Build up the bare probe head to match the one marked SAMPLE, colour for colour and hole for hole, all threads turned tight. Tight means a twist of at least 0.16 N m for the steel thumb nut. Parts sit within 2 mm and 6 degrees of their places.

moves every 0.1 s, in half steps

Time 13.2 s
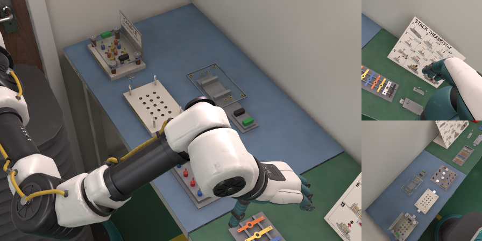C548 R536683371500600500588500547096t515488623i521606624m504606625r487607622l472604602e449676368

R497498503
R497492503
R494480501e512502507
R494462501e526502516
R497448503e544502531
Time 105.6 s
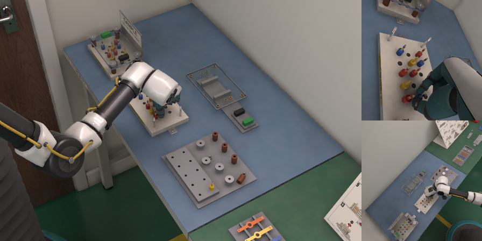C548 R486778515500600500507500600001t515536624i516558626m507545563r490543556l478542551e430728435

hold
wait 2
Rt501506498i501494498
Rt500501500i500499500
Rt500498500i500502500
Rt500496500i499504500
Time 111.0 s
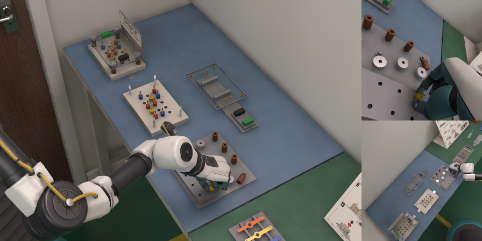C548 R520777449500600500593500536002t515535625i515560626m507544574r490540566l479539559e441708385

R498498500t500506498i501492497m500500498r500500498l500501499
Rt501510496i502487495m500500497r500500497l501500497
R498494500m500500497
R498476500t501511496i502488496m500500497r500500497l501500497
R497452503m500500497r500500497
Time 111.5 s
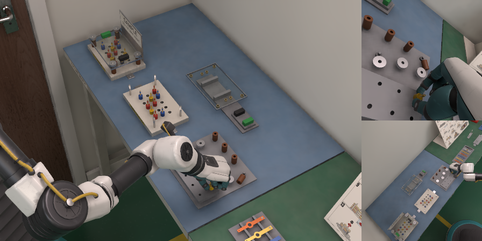C548 R520776449500600500593500536001t515535624i516558625m507544571r490540563l479539556e442706384

R491428514t501511497m500500497l500500498
R483420533500498500500m500500497r500500497l500500498
R472442564500494500500
R460474592500492500500m500500497r500501497l500501498
R452494612500490500500
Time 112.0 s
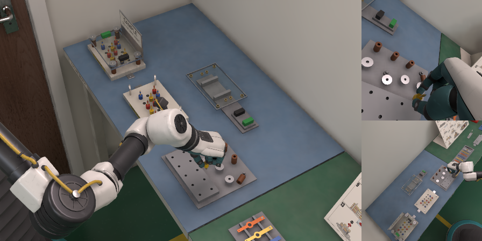C548 R517763457500600500593500538001t515535624i516558625m507544568r490540559l479539554e445703385

R451496614500488500500m500500497l500501498
R451496612500488500500m500500497r500501498
R451498612500488500500
R450498610500488500500
R450498610500486500500m500501499r499502499l500501499
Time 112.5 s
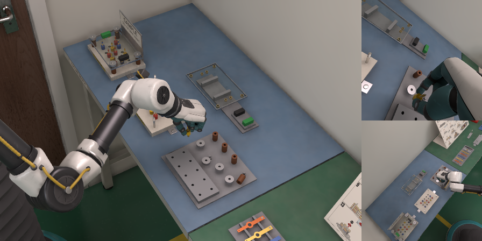C548 R505763484500600500588500547001t515535624i516558625m507544564r490541556l479541552e432727413

R452498608500486498500
R452498610500488498500
R452496610500490500500
R452500608500490500500
R458518592502492500500
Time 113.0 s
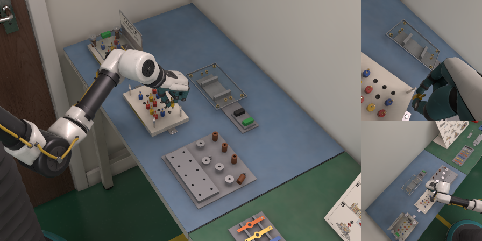C548 R493763511500600500583500556001t515535624i516558625m507545563r490543556l478542551e420732442

R466538572502494500500
R479550540500496500500
R490546517
R498530500
hold
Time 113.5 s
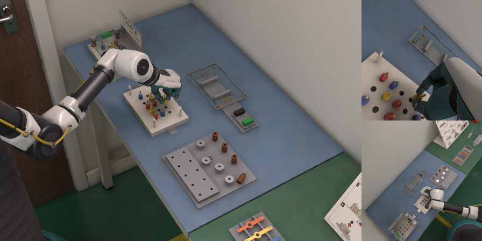C548 R488773524500600500581500559001t515535624i516558625m507545563r490543556l478542551e415731450

hold
hold
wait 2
R496500499
R496504499
R496506501
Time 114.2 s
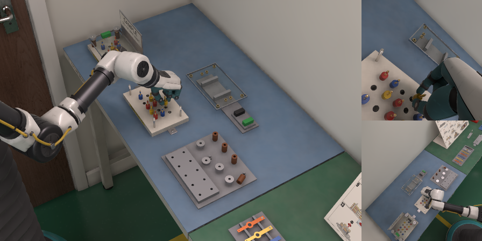C548 R488774524500600500581500559001t515535624i516558625m507545563r490543556l478542551e415731450

R496506501t503511496
R498508500
R498510499
R498508500
R498506500
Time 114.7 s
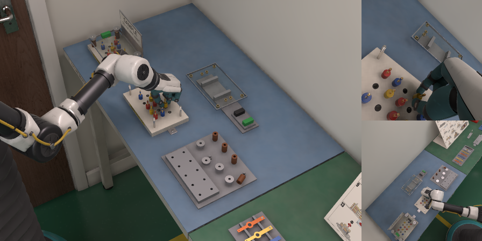C548 R488777524500600500581500559001t516535624i516558625m507545563r490543556l478542551e415731450

R498504500
hold
hold
Rt501511497
hold
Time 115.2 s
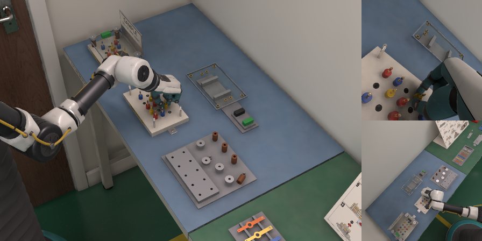C548 R488778524500600500581500559001t516535624i516558625m507545563r490543556l478542551e415731450

hold
hold
R496498499
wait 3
Rt500505498i501494498
Rt500499500i500499500
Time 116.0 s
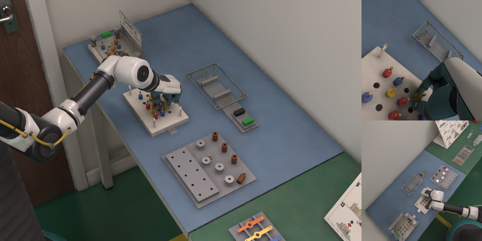C548 R488778524500600500581500559001t516536624i516558625m507545563r490543556l478542551e414731450

Rt500498500i500502500
Rt500496500i499504500
Rt500493500i499507499m500500502r500499502l500499501
Ri499507499m500501504r500497503l501498505
Ri500505500m500499505r500498506l500499504
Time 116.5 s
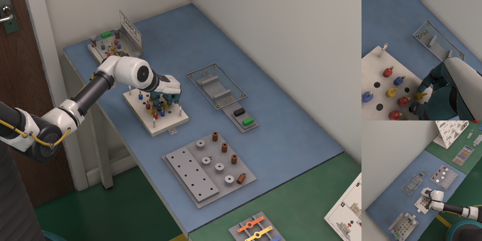C548 R488778524500600500581500559009t515530624i515564625m507545564r490542557l478541551e414731450

Ri500502500m499498507r500499504l501498504
R498484499m499498506l501499505
R498466499i500499500m499501504r500501504
R505442495500498500500m500500502
R513424487500492500500m500500502r500500502
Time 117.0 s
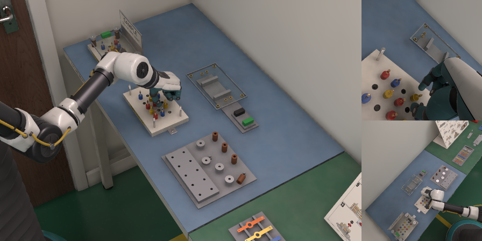C548 R488775524500600500581500559013t515527624i515568625m506544572r490541563l479539559e415731449

R536430469500478500500m500500502r500500502
R557460447500460500500m500500502
R578486430500444500500r500499501
R585494424500436500500r500499501
R585496424500434500500
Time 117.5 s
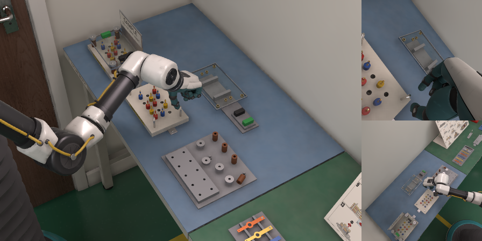C548 R500765513500600500560500580013t515527624i515567625m506543574r490540566l479539559e434726435

R585494426500434500500
R582496431502438500500
R574502437502446500500
R557512447502458500500
R533524467500476500500
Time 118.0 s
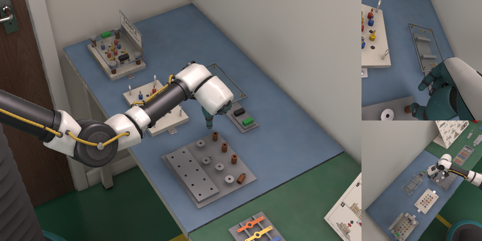C548 R521765496500600500514500599013t515527624i515567625m506543574r490540566l479539559e452710431

R513528485500490500500
R499520496
hold
hold
R496496499
hold
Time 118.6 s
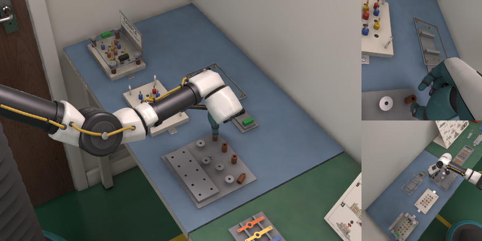C548 R524770493500600500507500600013t515527624i515567625m506543574r490540566l479539559e454708435

R496508499
R498520499
R498528499
R498526500
R496518499
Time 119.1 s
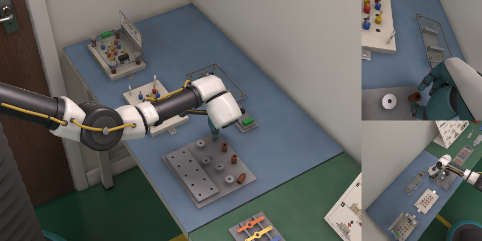C548 R524775493500600500507500600013t515527624i515567625m506543574r490540566l479539559e454706439

hold
hold
hold
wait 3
R494494499
hold
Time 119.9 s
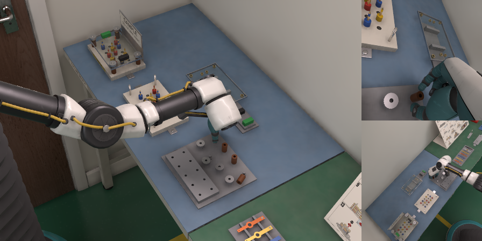C548 R524777493500600500507500600013t515527624i515567625m506543574r490540566l479539559e454706439

R495494497
hold
hold
Rt500502500i500497500
Rt500504500i500496500
Ri500496500
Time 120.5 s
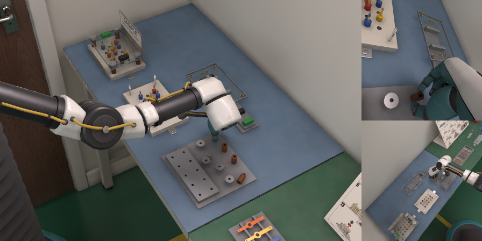C548 R524777493500600500507500600009t515530624i515564625m506543574r490540566l479539559e454706439

Rt500503500i500496500
Rt499503500i500496500
Ri500496500
Rt500503500i501495500
Rt500501500i500500499
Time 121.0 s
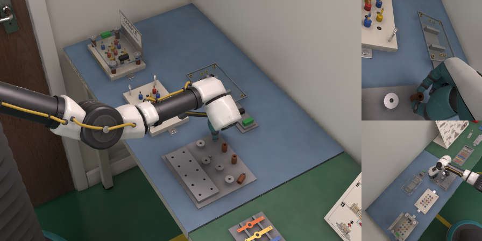C548 R524777493500600500507500600005t515532624i515561626m506543574r490540566l479539559e454706439

Rt501503499i501496498m500500499r500500499
R498496499t501507498i501492497m500500497r500500497l500501498
Rt501511497i501489497l501500497
Rm500500497r500500497
Rm500500497r500500497l501500497
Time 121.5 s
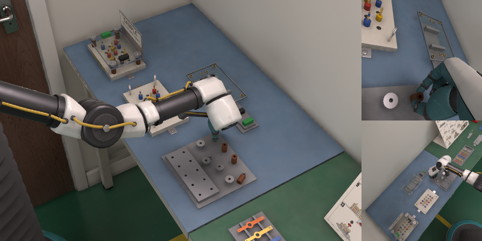C548 R524777493500600500507500600003t515534624i516559625m506544571r490540563l479539556e454706440

Ri502490497m500500497r500500497
Rm500500497r500500497l500500498
Rm500500497r500500497l500500498
hold
Rm500500497r500501497l500501498
R496494499
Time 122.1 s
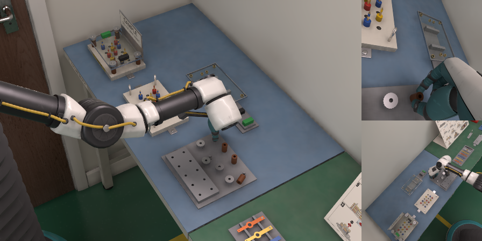C548 R524777493500600500507500600003t515534624i516559625m506544567r490540559l479539553e454706440

R496476499m500500497
R494454499
R487430505m500501498r499501499l500501499
R473416515
R446432531
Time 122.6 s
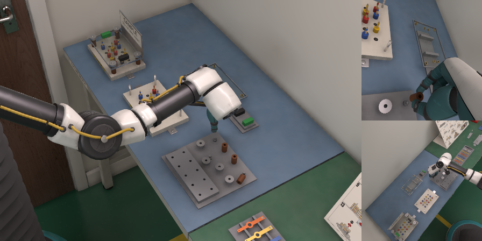C548 R523766494501600500507500600003t515534624i516559625m507545563r490541557l478541551e453709432

R416464553r500502499l500501499
R398490565
R395496570
R397496570
R399498567
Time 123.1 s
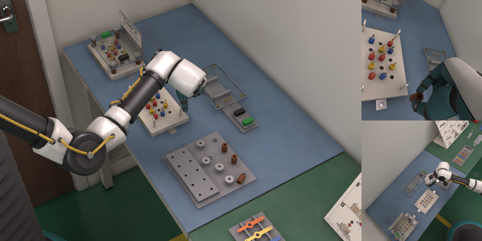C548 R501762509500600500507500600003t515534624i516559625m507545563r490543556l478542550e443720431

R399498567
R399498567
R399496567
R399496567
R402496564
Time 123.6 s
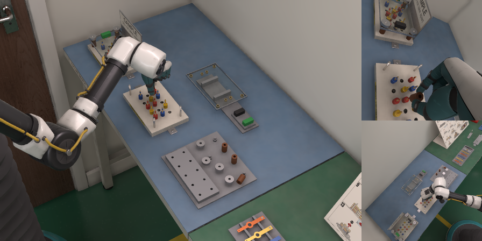C548 R479762524500600500507500600003t515534624i516559625m507545563r490543556l478542550e425729443

R404498564
R422504551
R445510536
R469510518
hold
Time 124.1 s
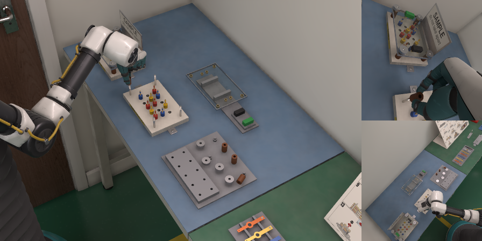C548 R460763536500600500507500600003t515534624i516559625m507545563r490543556l478542550e410731454

hold
hold
hold
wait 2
R498498500
hold
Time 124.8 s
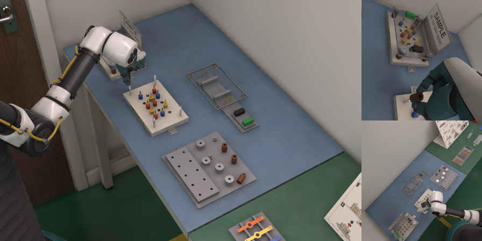C548 R460764537500600500507500600003t515534624i516559625m507545563r490543556l478542550e410731454

hold
R498496500
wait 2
R498500500t502510497i501491497
R500502502
R502506501
R502508500
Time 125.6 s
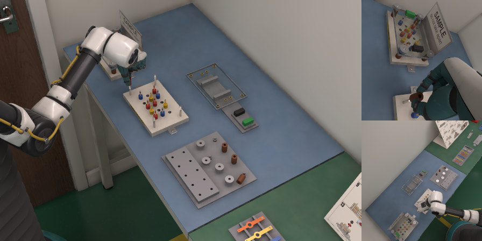C548 R461765537500600500507500600003t516534624i516559625m507545563r490543556l478542550e410731454

R500510500
R498510499
R496508499
R496508499
R498510500
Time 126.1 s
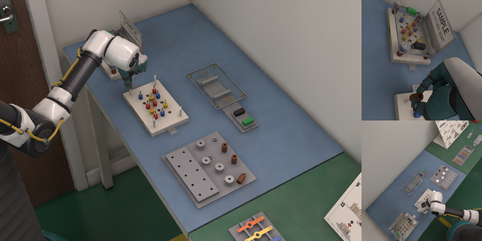C548 R461768537500600500507500600003t516534624i516559625m507545563r490543556l478542550e410731454

R498510500
R498510499
R498510499
R498510499
R498508500t499510497
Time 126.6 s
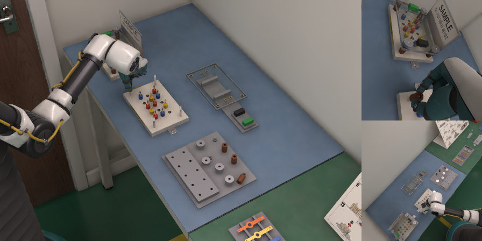C548 R461771537500600500507500600003t516534624i516559625m507545563r490543556l478542550e410732453

R498508500
R498510500
R498510499
R498510499
R498508500
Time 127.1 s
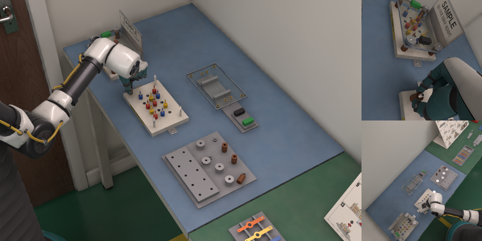C548 R461774537500600500507500600003t515534624i516559625m507545563r490543556l478542550e410732453

R498508500
R498506500
hold
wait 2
Rt500505499i500495499
Rt500499500i500499500
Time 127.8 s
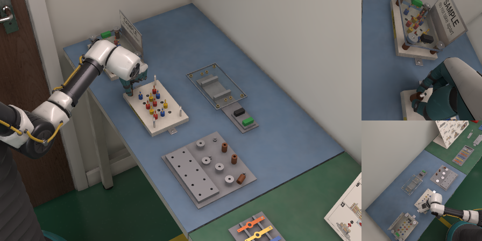C548 R461776537500600500507500600003t515534624i516559625m507545563r490543556l478542550e410732453

Rt500498500i500502500
Rt500496500i500504500
Rt500495500i500506500m500500502r500499502l500499501
Rt500495500i499506500m500500504r500497503l501498505
Rt500497500m500499504r500498506l500499504
